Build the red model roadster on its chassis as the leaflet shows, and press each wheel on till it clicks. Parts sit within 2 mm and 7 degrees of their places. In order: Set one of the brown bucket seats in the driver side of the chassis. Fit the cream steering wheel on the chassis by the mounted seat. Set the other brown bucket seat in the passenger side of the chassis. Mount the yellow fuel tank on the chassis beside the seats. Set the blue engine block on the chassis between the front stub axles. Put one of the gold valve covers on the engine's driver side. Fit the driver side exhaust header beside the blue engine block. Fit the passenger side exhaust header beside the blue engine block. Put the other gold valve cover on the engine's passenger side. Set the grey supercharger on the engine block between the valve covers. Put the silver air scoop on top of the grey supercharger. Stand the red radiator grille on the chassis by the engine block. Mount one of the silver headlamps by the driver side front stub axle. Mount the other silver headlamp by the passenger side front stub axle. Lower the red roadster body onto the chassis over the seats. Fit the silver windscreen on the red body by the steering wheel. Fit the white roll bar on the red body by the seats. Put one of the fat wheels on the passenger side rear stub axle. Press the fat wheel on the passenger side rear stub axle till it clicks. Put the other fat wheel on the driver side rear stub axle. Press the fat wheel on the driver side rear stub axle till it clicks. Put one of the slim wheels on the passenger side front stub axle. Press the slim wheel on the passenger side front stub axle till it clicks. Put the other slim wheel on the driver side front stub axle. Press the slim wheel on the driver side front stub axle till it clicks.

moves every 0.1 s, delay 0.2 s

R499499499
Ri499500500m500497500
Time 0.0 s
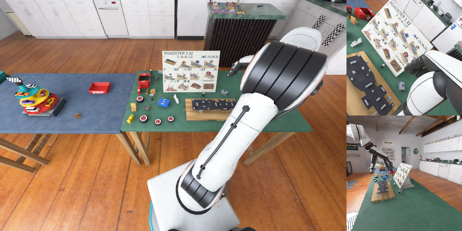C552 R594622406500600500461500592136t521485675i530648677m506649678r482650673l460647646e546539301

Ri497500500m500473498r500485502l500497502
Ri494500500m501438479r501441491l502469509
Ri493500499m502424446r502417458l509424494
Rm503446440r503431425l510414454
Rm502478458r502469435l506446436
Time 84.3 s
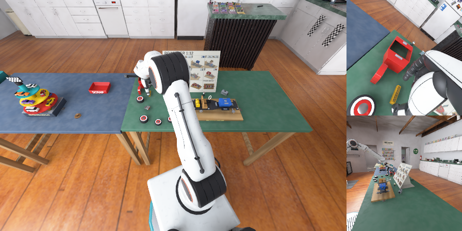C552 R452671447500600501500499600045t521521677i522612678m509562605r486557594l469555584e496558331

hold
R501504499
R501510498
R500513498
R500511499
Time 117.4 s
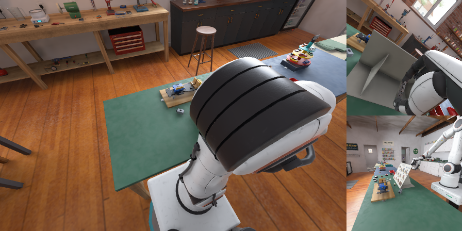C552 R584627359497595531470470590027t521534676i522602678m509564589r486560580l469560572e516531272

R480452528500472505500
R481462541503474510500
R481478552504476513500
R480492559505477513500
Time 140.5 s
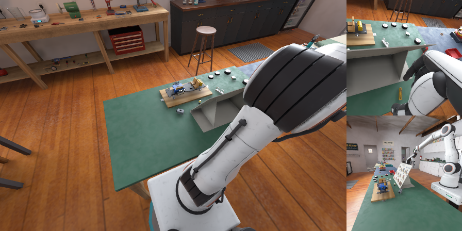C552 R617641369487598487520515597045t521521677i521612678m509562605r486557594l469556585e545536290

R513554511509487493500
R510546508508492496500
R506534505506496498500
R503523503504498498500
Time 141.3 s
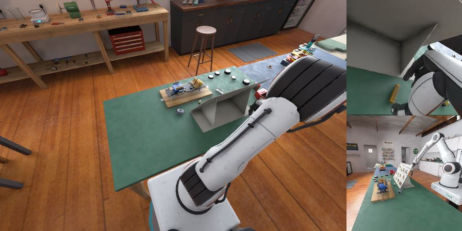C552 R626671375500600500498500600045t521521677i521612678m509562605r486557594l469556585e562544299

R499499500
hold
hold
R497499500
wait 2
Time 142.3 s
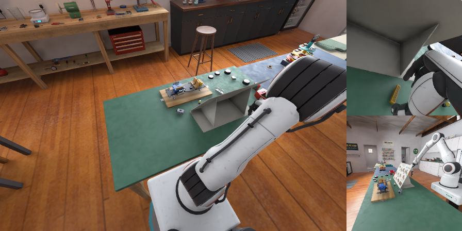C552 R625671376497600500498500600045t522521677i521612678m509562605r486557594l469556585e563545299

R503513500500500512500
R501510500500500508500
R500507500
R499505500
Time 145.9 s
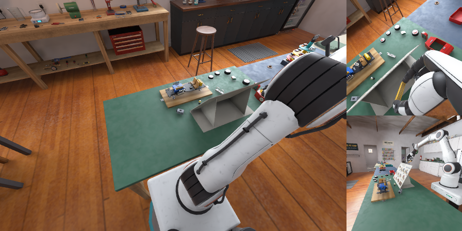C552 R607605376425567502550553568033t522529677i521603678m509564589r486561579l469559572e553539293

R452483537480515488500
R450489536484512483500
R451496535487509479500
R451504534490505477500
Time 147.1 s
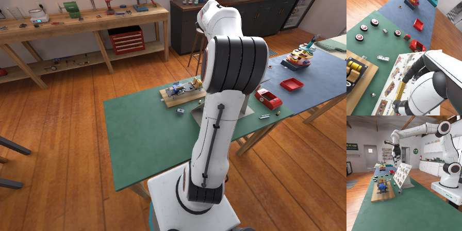C552 R549618421486599493595515528033t522529677i521603678m509564589r486561579l469559572e524538308

R453534525510503499500t500517496
R454535524510502500500
R455535523510500500500
R458534522509497500500
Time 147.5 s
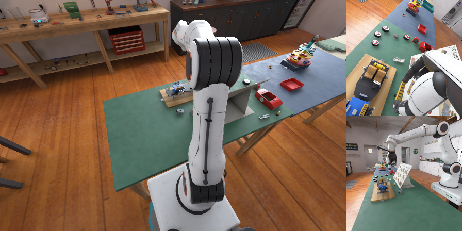C552 R526635435490599509596507527033t521529676i521603678m509564589r486561579l469559572e517542316

R464530520508495499500
R472525518506495499500
R479520514504495499500
R485516511503495499500
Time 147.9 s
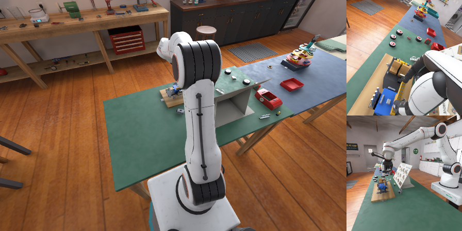C552 R511647445493598517594501534033t521529676i521603678m509564589r486561579l469559572e511547323

R489511507503496500500
R494507504502497500500
R499505501
R501504500
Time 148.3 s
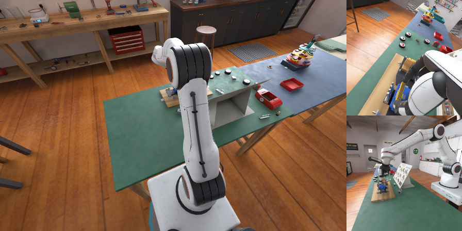C552 R506651448493598520592499539033t521529676i521603678m509564589r486561579l469559572e508550326

hold
R501501499
hold
hold
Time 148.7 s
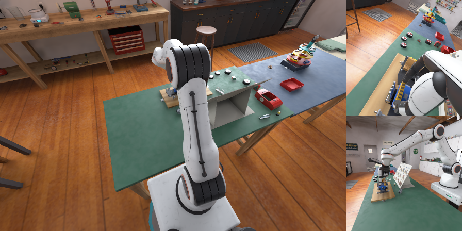C552 R506653448493598520592499539033t521529676i521603678m509564589r486561579l469559572e508550327

hold
hold
hold
R502499498
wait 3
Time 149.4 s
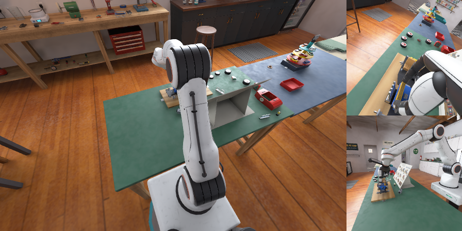C552 R506653448493598520592499539033t521529676i521603678m509564589r486561579l469559572e508550327

hold
R500499499499500499500
R500500500498501499500
R500501500
R500502500
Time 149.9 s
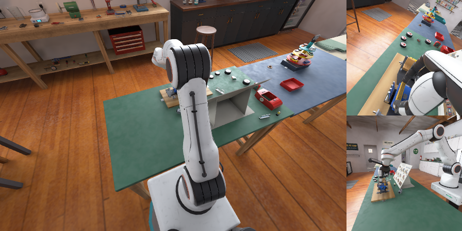C552 R506653448494598518592499538033t521529676i521603678m509564589r486561579l469559572e508551327

R500503499
R500504499
R500504499
R501504499
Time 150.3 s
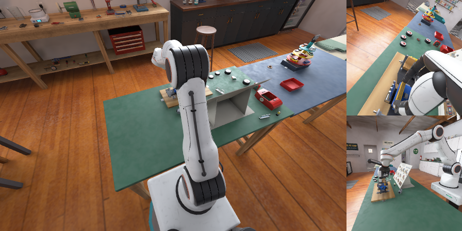C552 R506655448494598518592499538033t521529676i521603678m509564589r486561579l469559572e507551328

R501504499
R501503499
R500503499t502518497
hold
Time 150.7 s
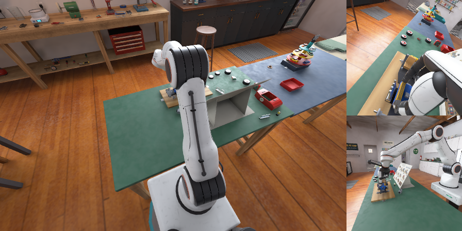C552 R506656448494598518592499538033t521529676i521603678m509564589r486561579l469559572e507552329

hold
R501500498t501514498i502486497
R501498498t500505499i501495499
Rt500499500i500501500
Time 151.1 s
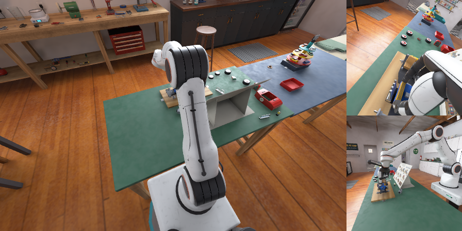C552 R506656448494598518592499538033t521529676i521603678m509564589r486561579l469559572e507552329

Rt500499500i500501500
Rt500498500i500502500
Rt500498500i500502500
Rt500495500i500505500m500499502r500499501l500499501
Rt500494500i500506500m500499508r500500505l501498505
Ri500505500m500499508r500498505l500498504
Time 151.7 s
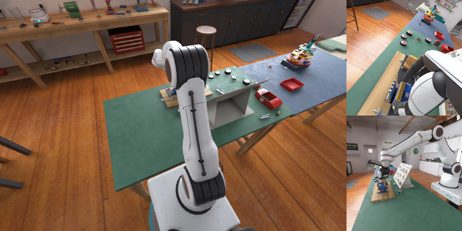C552 R506656448494598518592499538039t521525676i521607678m509564590r486560580l469559572e507551328

R500495498m500500509r500498509l501498508
R497486495500501500500m500499508r500498507l500499505
R491480488500502500500t500503500i500499500m499499507r500499508l501499507
R482482475499505499500t501509500i501494500m500499503r500499503l501500503
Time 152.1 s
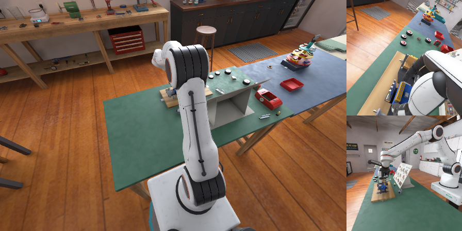C552 R506655447494598518592499538045t521521676i521612678m509563600r486558588l469556580e507551327

R475488465498507499500t500502500i500499500m500500502r500500503l501499503
R470493460497509499500i500499500r500500501
R468496458496511499500
R468499457496512500500
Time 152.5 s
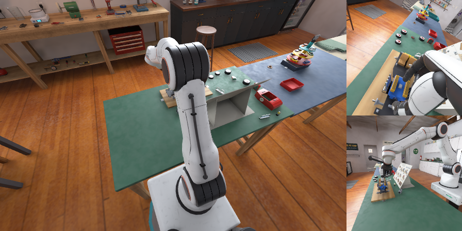C552 R498648436496598518595499531038t522526676i521609678m509562605r486557593l470555584e504546320

R468500458496513500500
R469500458495513500500
R468502457494514500500
R469504457495514500500
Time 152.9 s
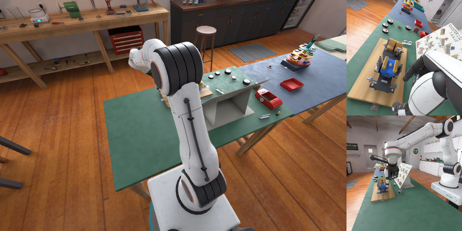C552 R482648415500599513599499510041t521523676i521609678m509562606r486557594l470555585e498546316

R469506458495513501500
R469507458495513501500
R469509458495513501500
R470510459496512501500
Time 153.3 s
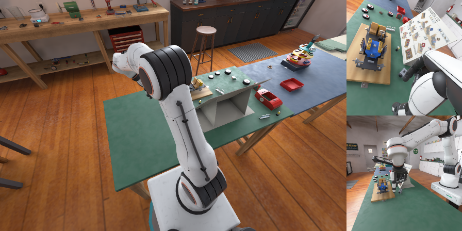C552 R470649399501600508600500492041t521523676i521609678m509562606r486557594l470555585e492547315

R471512460496511501500
R474514463496509501500
R478514469497507502500
R485511476498504502500
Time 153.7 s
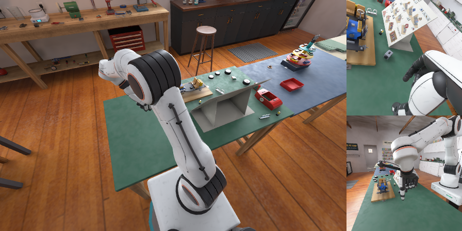C552 R457654382502600504597499475041t521523676i521609678m509562606r486557594l470555585e486549314

R491507485498502501500
R497503493
R500501498
hold
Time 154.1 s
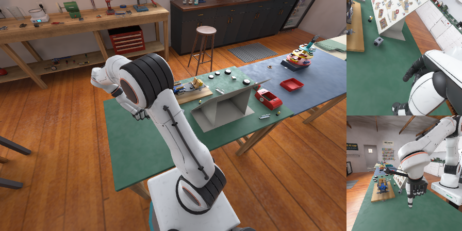C552 R450659373501600501595500470041t521523676i521609678m509562606r486557594l470555585e483550313

hold
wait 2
R502499500
hold
R502499500
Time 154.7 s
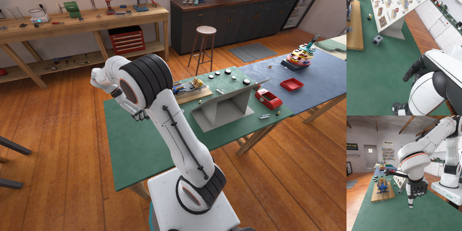C552 R450659373500600501595500470041t521523676i521609678m509562606r486557594l470555585e483550313

hold
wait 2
B500495500
B500485500
B500471500
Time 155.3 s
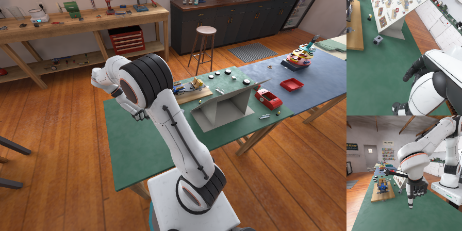C552 R450659373500600501595500470041t521523676i521609678m509562606r486557594l470555585e484550313

B501459500
B501450500
B501443500
B501439500
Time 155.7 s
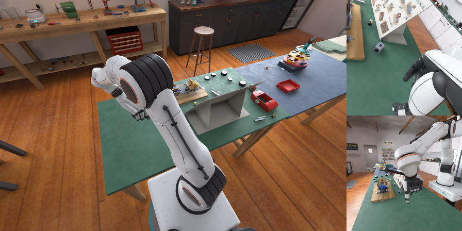C552 R451659373500600501595500470041t521523676i521609678m509562606r486557594l470555585e481550312

B501437500
B501437500
B501442500
B501448500
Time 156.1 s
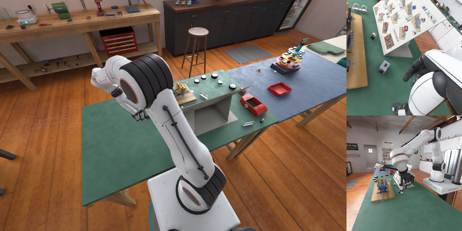C552 R450659373500600501595500470041t521523676i521609678m509562606r486557594l470555585e483550313

B500457500
B500466500
B500479500
hold
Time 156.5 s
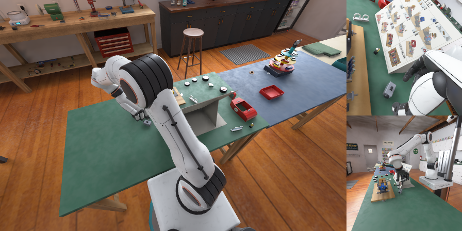C552 R450659373500600501595500470041t521523676i521609678m509562606r486557594l470555585e482550312

hold
hold
hold
hold
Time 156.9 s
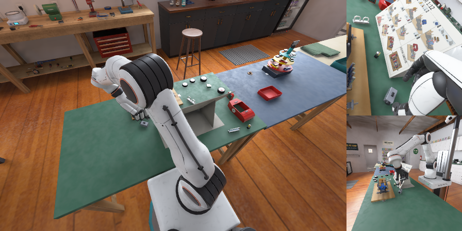C552 R450659373500600501595500470041t521523676i521609678m509562606r486557594l470555585e484550313

hold
hold
R502510499
R503521499
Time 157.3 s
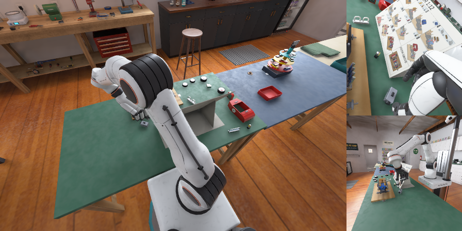C552 R450659373500600501595500470041t521523676i521609678m509562606r486557594l470555585e483550313

R503522499500501501500
R502515499
R501506499
hold
